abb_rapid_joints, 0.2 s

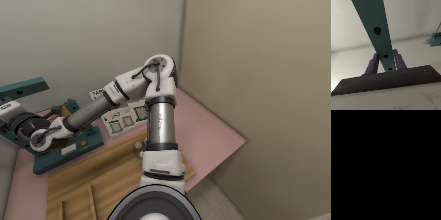R joints 18 114 -99 129 -19 -64 38, 625 437 426, 55 78 29, 14 26 -96, 40. Torso joints 668. Base. Head -12 44. Camera 250 -16 663, 70 -14 -70, -20 -98 0
MoveAbsJ [18.1,113.7,-99.4,129.5,-19.4,-64.1,37.6], vmax, fine, tool0;
g_MoveTo 39.8;
Set_torso [668.2];
Set_base [0.0,0.0,0.0];
Set_head [-11.7,44.5];

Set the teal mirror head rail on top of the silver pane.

MoveAbsJ [17.9,111.2,-97.6,129.6,-14.4,-65.2,30.8], vmax, fine, tool0;
g_MoveTo 29.8;
